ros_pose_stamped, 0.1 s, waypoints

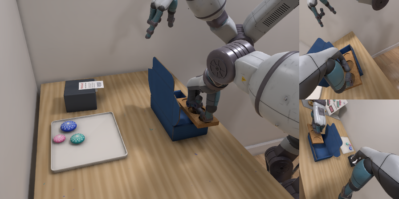R 615 -172 1058, 13 -20 -97, 57 81 -9, 86, tips 21 -14 152, 22 129 153, 8 55 93. L 483 153 883, 0 0 -100, -46 89 0, 0, tips 24 -44 134, 27 -67 136, 9 -56 79. Base. Camera 600 812 1321, 5 -86 -50, -100 -6 1
right_pose: {position: {x: 0.6151, y: -0.1722, z: 1.0582}, orientation: {x: 0.295, y: 0.948, z: -0.077, w: 0.092}}
right_gripper: {position: 0.0855}
right_thumb: {thumb_x: 0.0214, thumb_y: -0.0139, thumb_z: 0.1518}
right_index: {index_x: 0.0219, index_y: 0.1294, index_z: 0.1526}
right_middle: {middle_x: 0.0085, middle_y: 0.0547, middle_z: 0.0931}
left_pose: {position: {x: 0.4830, y: 0.1531, z: 0.8832}, orientation: {x: -0.238, y: 0.971, z: 0.002, w: 0.000}}
left_gripper: {position: 0.0000}
left_thumb: {thumb_x: 0.0239, thumb_y: -0.0443, thumb_z: 0.1341}
left_index: {index_x: 0.0274, index_y: -0.0675, index_z: 0.1361}
left_middle: {middle_x: 0.0086, middle_y: -0.0558, middle_z: 0.0789}
base: {forward: 0.0000, left: 0.0000, turn_left: 0.000}

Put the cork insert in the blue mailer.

right_pose: {position: {x: 0.6149, y: -0.1728, z: 1.0582}, orientation: {x: 0.300, y: 0.947, z: -0.076, w: 0.090}}
right_gripper: {position: 0.0854}
right_thumb: {thumb_x: 0.0212, thumb_y: -0.0135, thumb_z: 0.1519}
right_index: {index_x: 0.0228, index_y: 0.1296, index_z: 0.1525}
right_middle: {middle_x: 0.0080, middle_y: 0.0544, middle_z: 0.0934}
left_pose: {position: {x: 0.5221, y: 0.0818, z: 0.8791}, orientation: {x: -0.238, y: 0.971, z: 0.001, w: 0.003}}
left_gripper: {position: 0.0002}
left_thumb: {thumb_x: 0.0250, thumb_y: -0.0553, thumb_z: 0.1290}
left_index: {index_x: 0.0294, index_y: -0.0565, index_z: 0.1301}
left_middle: {middle_x: 0.0086, middle_y: -0.0559, middle_z: 0.0788}
base: {forward: -0.0006, left: -0.0002, turn_left: 0.000}
